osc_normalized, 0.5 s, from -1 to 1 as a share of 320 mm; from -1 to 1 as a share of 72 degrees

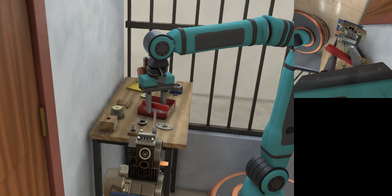R 555 133 207, 0 0 -100, 93 37 0, 40. Base. Camera 590 1138 712, 0 -91 -42, -100 -1 3

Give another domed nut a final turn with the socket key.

[0.001, 0.001, 0.000, -0.001, 0.000, -0.209, 1.00, 0.000, 0.000, 0.000]
